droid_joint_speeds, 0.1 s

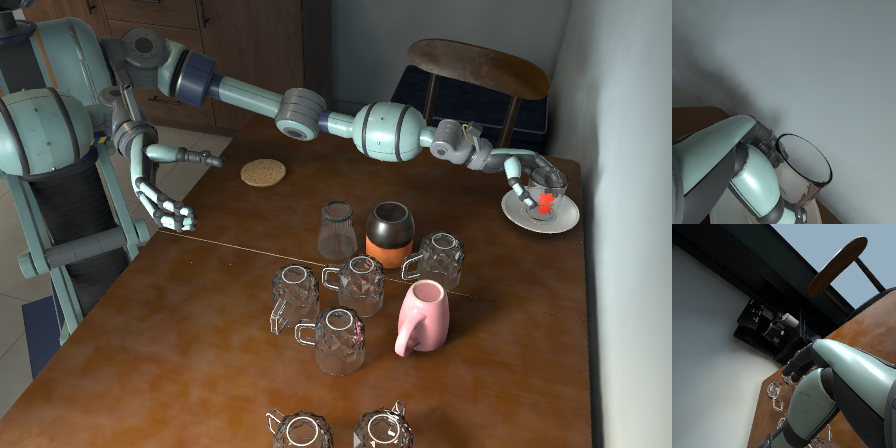R joints 103 -1 -92 99 -154 89 11, 576 187 247, 69 72 -13, 68 -69 -23, 85, tips 15 -3 124, 21 96 126, 4 96 125, -13 97 122. L joints 53 51 -5 34 19 -26 88, 654 826 53, 90 8 -43, 8 -100 -3, 57, tips 16 -7 124, 20 -80 125, 4 -80 125, -13 -77 121. Torso joints 185. Camera 1248 49 731, -68 36 -65, 47 88 -1

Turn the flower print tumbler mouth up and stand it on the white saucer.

[0.00, 0.00, 0.00, 0.00, 0.00, 0.00, 0.00, 0.12, 0.000, 0.000, 0.000, 0.000, 0.000, 0.000, 0.000, 0.000, 0.000, 0.000, 0.000, 0.000, 0.03, -0.01, -0.01, -0.04, 0.00, 0.02, -0.02, 0.56, 0.002, 0.115, 0.015, 0.001, -0.056, 0.010, -0.002, -0.038, 0.010, 0.000, 0.000, 0.000, 0.000]
